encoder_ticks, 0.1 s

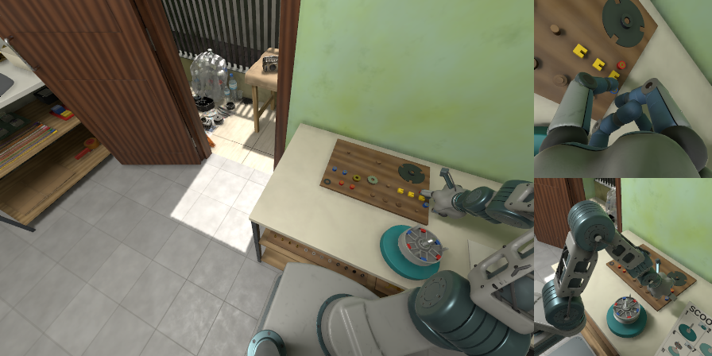R joints 54 -38 20 132 -6 -7 81, 585 -226 877, 57 -6 -82, -11 -99 0, 22, tips 0 -24 158, -5 0 137, 0 17 151, 17 0 105. Torso joints 582. Base. Camera 5 192 1543, 51 23 -83, 41 -91 0
2667,1614,2277,3552,1984,1968,2972,22,0,-24,158,-5,0,137,0,17,151,17,0,105,582,0,0,2048

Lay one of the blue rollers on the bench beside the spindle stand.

2685,1610,2324,3563,1959,1889,2938,25,0,-23,157,-15,0,129,0,21,155,23,0,99,583,0,0,2048
